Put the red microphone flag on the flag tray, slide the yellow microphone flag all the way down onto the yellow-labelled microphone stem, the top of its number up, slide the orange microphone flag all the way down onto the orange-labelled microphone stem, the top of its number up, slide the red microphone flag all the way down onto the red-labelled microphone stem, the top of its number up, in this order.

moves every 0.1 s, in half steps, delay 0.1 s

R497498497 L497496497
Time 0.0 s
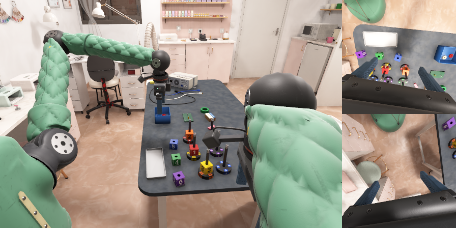C528 R536583312500600500507500600110e496549193 L488601456500600500507500600110e366532490

R497496497
R499494499 L499498499
R499490499e505496507 Le513496506
R497488497e504492504
R497484497e506490505 Le515490508
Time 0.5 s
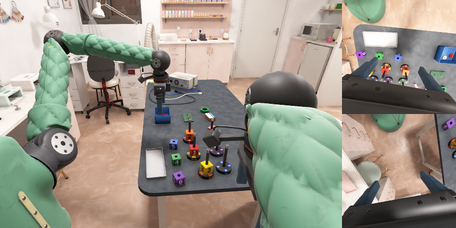C528 R536582312500600500507500600110e496547194 L488601457500600500507500600110e367531490

R497482497e506490505 L497498497e515490508
R499480499e506486505 Le515488508
R499476499e506482505 Le516486509
R497472497e506478505 Le516482509
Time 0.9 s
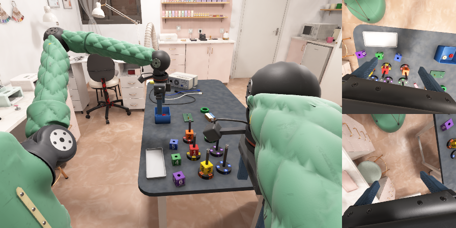C528 R536579312500600500507500600110e496544194 L488601456500600500507500600110e367528491

R497470497e506476505 Le518480510
R497468497e506474505 Le518480510
R499466499e505472507 Le519476512
R499464499e506470505 Le520476510
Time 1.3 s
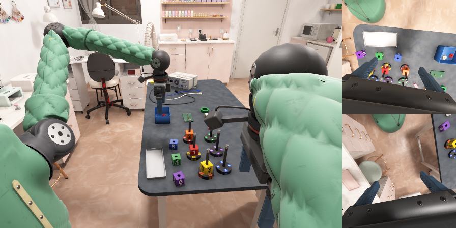C528 R536572312500600500507500600110e496537193 L488601457500600500507500600110e368523492

R497460497e506466505 Le522474511
R497460497e506466505 Le522474511
R497458497e506464508 Le522472511
R497456497e506466508 Le523474513
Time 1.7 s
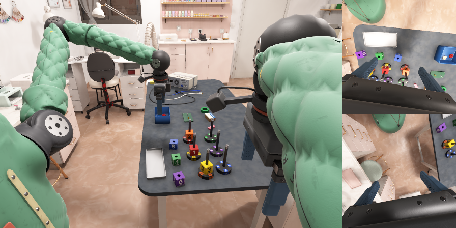C528 R536564312500600500507500600110e496529193 L488601457500600500507500600110e370516493

R497454497e506462508 Le523474513
R499454499e506462508 Le523472513
R497452497e506462508 Le525472514
R497452497e506460508 Le526472513
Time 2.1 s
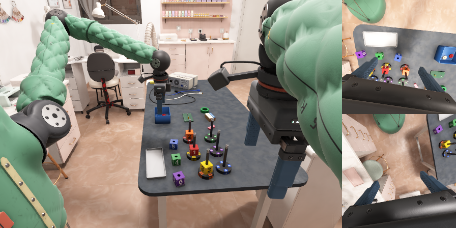C528 R536555312500600500507500600110e496519194 L488601457500600500507500600110e373508495

R497454497e506462508 Le526476513
R497454497e506462508 Le526476513
R497458497e506464508 Le526476513
R497460497e507466507 Le525478514
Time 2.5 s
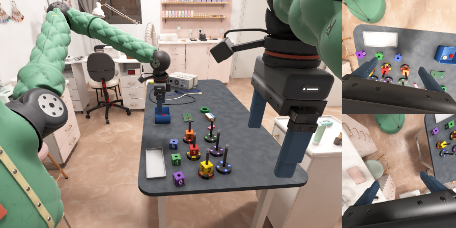C528 R536545312500600500507500600110e495510194 L488601457500600500507500600110e376502496

R497456497e506464508 Le526478515
R497458497e506464508 Le528478514
R497458497e506464508 Le528480514
R499458499e508466509 Le528482514
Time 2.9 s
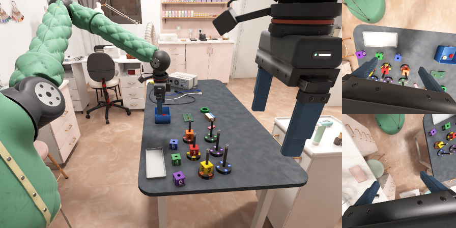C528 R536536311500600500507500600110e495502193 L488601456500600500507500600110e379495498

R499460499e508466509 Le526484515
R496458499e506464508 Le529484515
R494458498e507466507 Le529484515
R497458497e507464507 Le529484515
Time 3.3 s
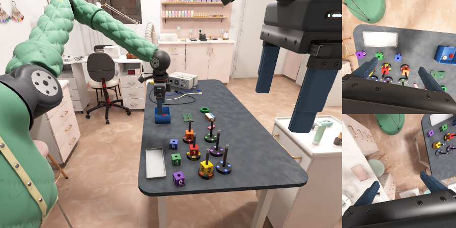C528 R536528312500600500507500600110e495493193 L488601456500600500507500600110e383489500

R498462496e507464507 Le529484515
R497464497e507464507 Le529486515
R497466497e507468507 Le528490514
R497468497e508474509 Le523494513
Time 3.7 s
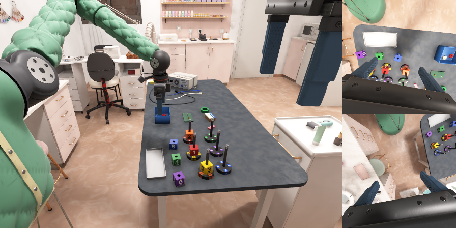C528 R536520312500600500507500600110e496485193 L488601456500600500507500600110e387484502

R497470497e508478509 Le522496511
R496474499e508480509 Le520498510
R496476499e508482509 L497494497e518500510
R497478497e508486509 Le516504509
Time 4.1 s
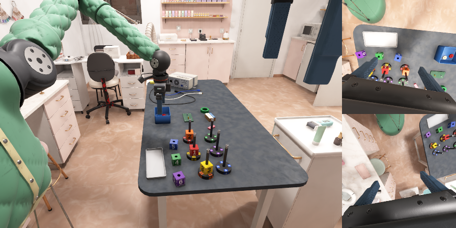C528 R536515312500600500507500600110e496479193 L488601456500600500507500600110e389481503

R497482497e506490508 Le516504509
R497486497e506492508
R497488497
R497490497
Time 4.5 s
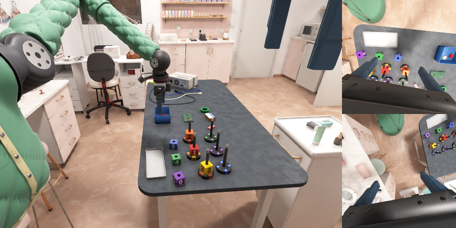C528 R536512312500600500507500600110e495477193 L488601456500600500507500600110e390480504

hold
R497496497
hold
hold
L501500496500510497496
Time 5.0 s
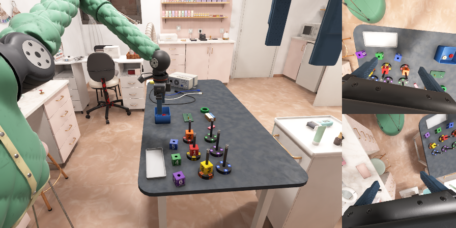C528 R536511312500600500507500600110e495477193 L488601456500600500507500600110e390480504

L505504494501522496492
L509512490502538491500
L516520485503552487489
L520524483505564486500
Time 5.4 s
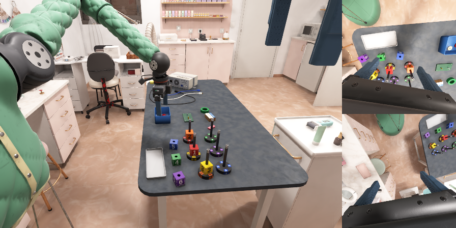C528 R536511312500600500507500600110e495477193 L490604455506600500534498594097e392482505

L520524483508568485495
L519524482510568485500
L519524482512568487496
L522524482513568485500
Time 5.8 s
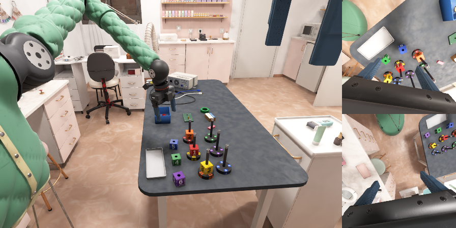C528 R536511312500600500507500600110e495477193 L495610451517599501576486564088e396487507

L522524482513566485496
L519524482518566486500
L519524482520566486495
L520524483520564486500
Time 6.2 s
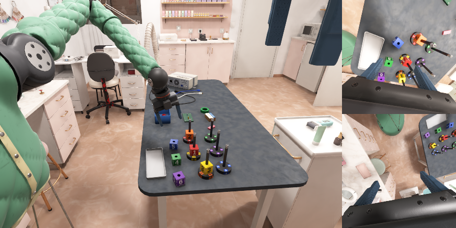C528 R536511312500600500507500600110e495477193 L500617447528596502595472516079e401493508

L520524483520564486496
L520524483523564486500
L520524483526564486496
L520524483528564487500
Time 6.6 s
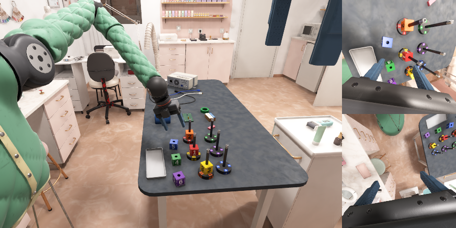C528 R536511312500600500507500600110e495477193 L505623444539592502587465465071e405499510

L520524480530562487495e522562511
L520524483532560485500
L520526486533560487500
L525530487535560488500
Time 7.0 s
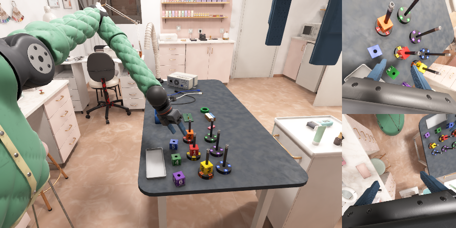C528 R536511312500600500507500600110e495476193 L511629441549587503556472422066e409509511

L526530488536558486500
L528532493536556486500
L525530496535550488500
L518522497526536491500
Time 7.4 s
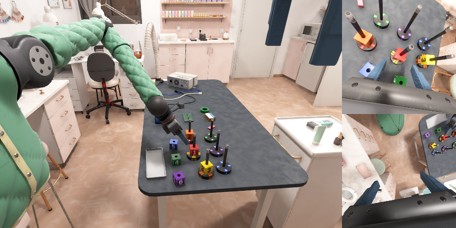C528 R536511312500600500507500600110e495476193 L517637439558582503516493402066e412521512

L511512499515520495500
L504504498508510497500
L500498497
hold
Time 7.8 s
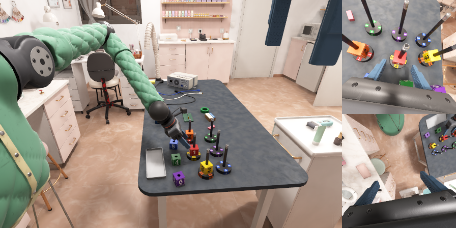C528 R536511312500600500507500600110e495476193 L519639439560580504506500400066e413524512

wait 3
L496496499
L494494498
hold
hold
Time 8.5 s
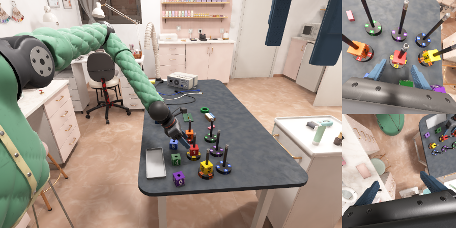C528 R536511312500600500507500600110e495476193 L519639439560580504506500400066e413524512

hold
L503502500500500500495
L508510499
L518524500
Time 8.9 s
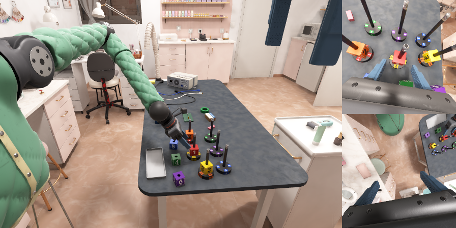C528 R536511312500600500507500600110e495476193 L520640439560580503506500400066e413526512

L528536501
L531540501
L530538500500500500490
L523528499
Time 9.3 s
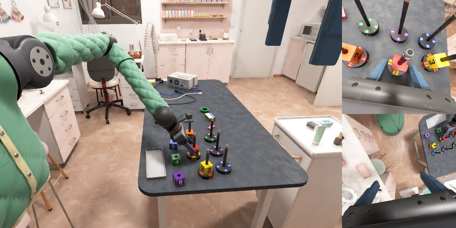C528 R536511312500600500507500600110e495476193 L527649440560580503506500400051e415540512

L514514499
L506504500
hold
hold
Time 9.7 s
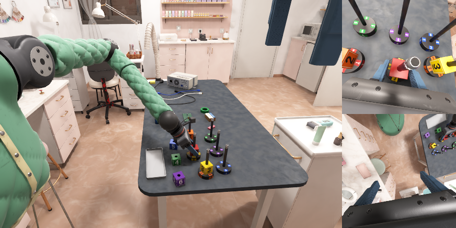C528 R536511312500600500508500600110e495476193 L529651440560580503506500400051e415544511

L496496499501500499473
hold
L499496499500500500500
hold
hold
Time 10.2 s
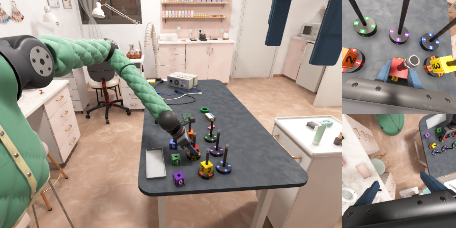C528 R536511312500600500507500600110e495476193 L529651440560580503506500400039e415543511

L499488499
L499476499
L499456499500502500500
L499440499500506500500
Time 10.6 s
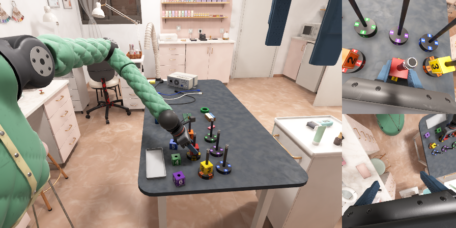C528 R536511312500600500507500600110e495476193 L529648440560580503506500400039e415540512

L499428499500508500500
L497424497500508500500
L497420497500510500500
L499422499500512500500
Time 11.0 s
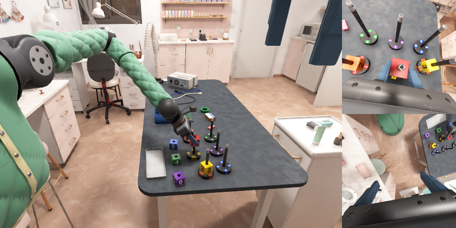C528 R536511312500600500507500600110e495476193 L529633439560580500500500400039e413525512

L497420500500512500500
L493426496500510500500
L467450489500514500500
L439480481500518500500
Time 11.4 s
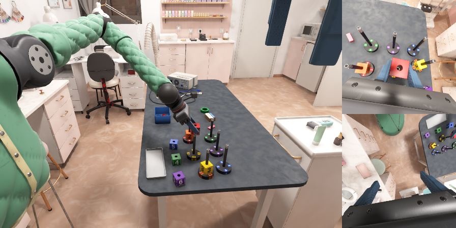C528 R536511312500600500507500600110e495476193 L528618439560580495491500400039e410507511

L422510477501518499500
L413534474500516500500
L415548476500514500500
L419552480500514500500e490520505
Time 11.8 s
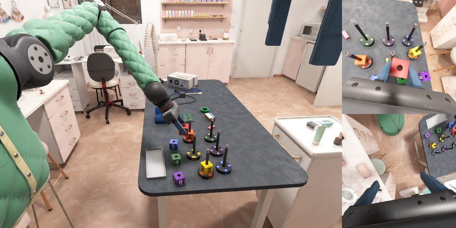C528 R536511311500600500508500600110e495476193 L511622434559580487479500402039e406500510

L421554478500514500500e492528506
L425554479500514500500e499530504
L425558476499514501500e500534506
L429556478499512501500
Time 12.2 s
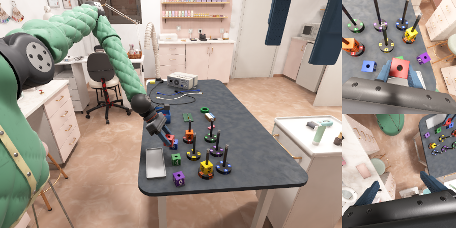C528 R536511312500600500507500600110e496476193 L494635430557580481468500405039e404505511

L441548482500510500500
L448542486501508501500
L463530491501506501500
L478516494500504500500
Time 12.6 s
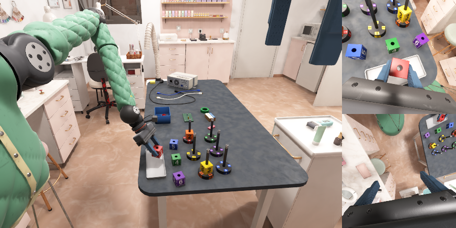C528 R536511312500600500507500600110e495476193 L483645426555580477462500408039e404511512

L489506498
L494498498
hold
hold
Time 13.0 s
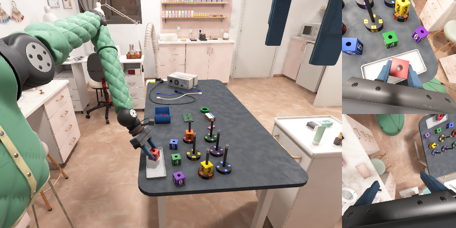C528 R536511312500600500507500600110e495476193 L481647426555580476461500408039e404511512

L499502499
L499508499
L497516500
L497520500
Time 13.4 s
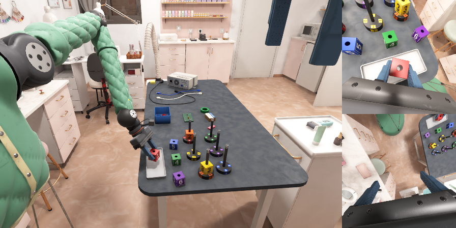C528 R536511312500600500507500600110e496476193 L481648426555580476461500408039e405512512

L497524497
L497524500
L497518500
L497510497500500500522
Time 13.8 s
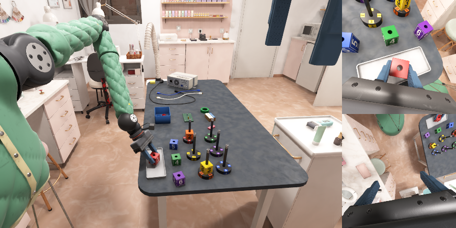C528 R536511312500600500507500600110e495476193 L481654426555580476461500408039e406518513

hold
hold
hold
L499494499
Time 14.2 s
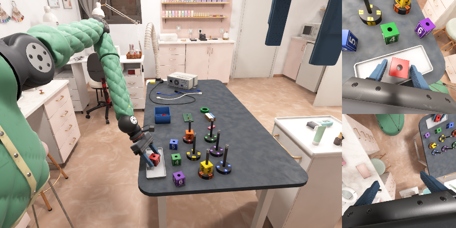C528 R536511312500600500507500600110e495476193 L481655426555580476460499408061e406519513

L497486500
L497472500
L499448499
L504432496500496500500
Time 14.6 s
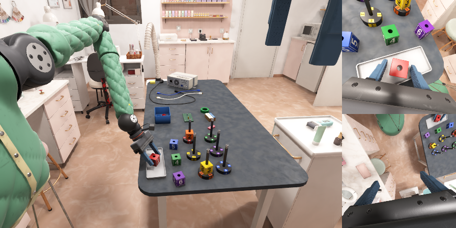C528 R536511312500600500507500600110e495476193 L481653426555580476460500408061e406516513

L528434487501486499500
L552450477501474499500
L566474473500468500500
L572492473500466500500
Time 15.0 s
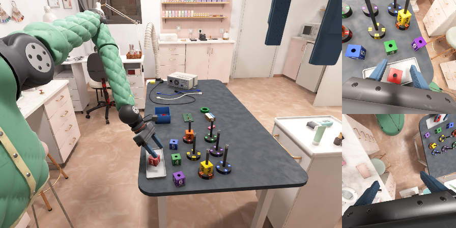C528 R536511311500600500508500600110e496476193 L489639423558580484473500404061e407515512

L575498470500462500500
L570498471500462500500
L569498470501464499500
L570496469501464499500
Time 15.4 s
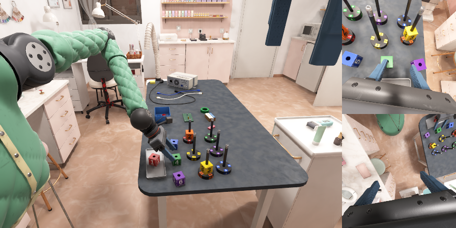C528 R536511312500600500507500600110e496476193 L506639417560580500501499400061e416540512

L573498468501464499500e566626470
L572498470501464499500
L569498470501464499500
L562498472500466500500
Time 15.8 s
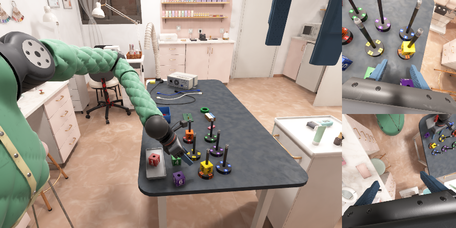C528 R536511311500600500507500600110e495476193 L522640411557580517528500404061e430565504

L544496480500476500500
L528496487501486499500
L511496494501494499500
hold
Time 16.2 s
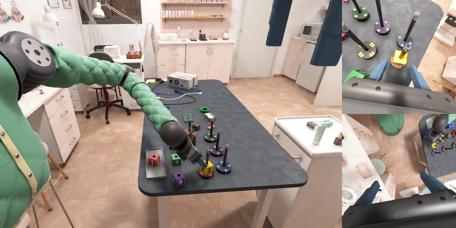C528 R536511312500600500507500600110e495476193 L531640407554580525543500410061e437575499

L499496499
hold
hold
hold
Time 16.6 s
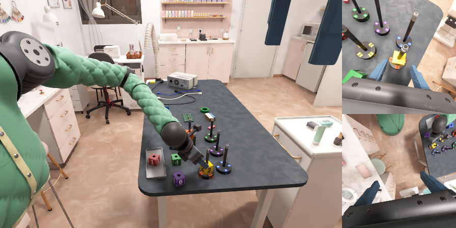C528 R536511312500600500508500600110e495476193 L531640407554580526543500410061e437575499

L499498499
L497498500
L497498500
hold
